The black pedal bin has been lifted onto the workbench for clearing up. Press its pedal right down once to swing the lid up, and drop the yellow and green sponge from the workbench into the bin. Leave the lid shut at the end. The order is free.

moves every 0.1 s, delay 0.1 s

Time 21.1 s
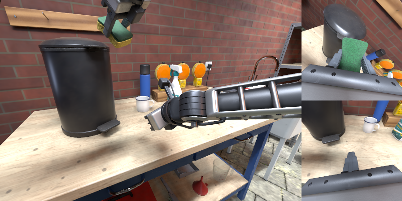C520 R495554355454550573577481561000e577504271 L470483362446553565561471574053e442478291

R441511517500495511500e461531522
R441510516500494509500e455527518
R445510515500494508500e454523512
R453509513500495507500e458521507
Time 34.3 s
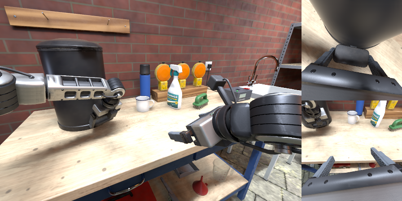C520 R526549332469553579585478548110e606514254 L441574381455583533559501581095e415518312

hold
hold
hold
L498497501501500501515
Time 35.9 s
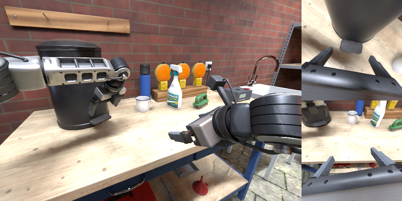C520 R526549332469553579585478548110e606515254 L450554375454582534559500581110e419510311

L524482482
L517488488500500500500
L509494494
hold
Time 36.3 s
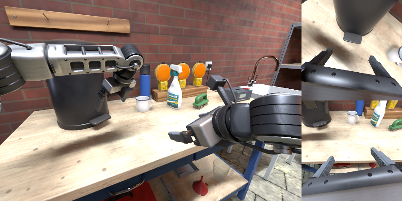C520 R526549332469553579585478548110e606515254 L460546367454582534559500581110e424505311

hold
hold
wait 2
L499501500
hold
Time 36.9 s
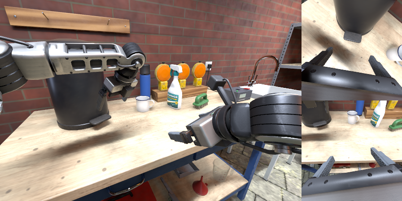C520 R526549332469553579585478548110e606515254 L461546367454582534559500581110e425505311

hold
hold
hold
hold
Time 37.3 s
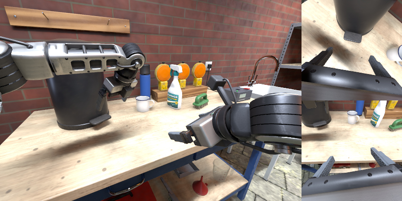C520 R526549332469553579585478548110e606515254 L461546367454582534559500581110e424505311

hold
hold
hold
hold
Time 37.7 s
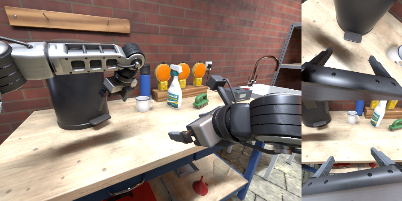C520 R526549332469553579585478548110e606515254 L461546367454582534559500581110e424505311

done
